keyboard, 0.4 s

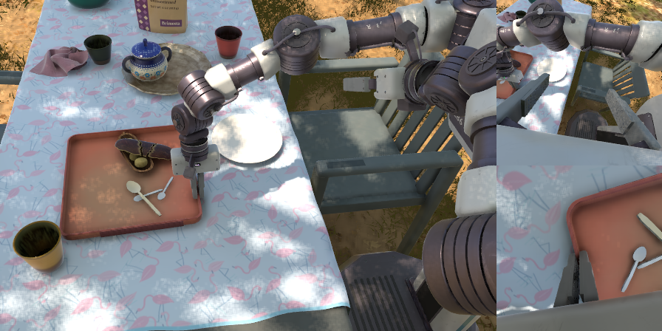R -78 877 693, 5 97 -25, -98 0 -20, 5. L 264 482 664, -17 60 78, 98 2 20, 104. Camera 883, 4 73 68, 100 -5 0

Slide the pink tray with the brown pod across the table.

R> d6 s49 e5 x4
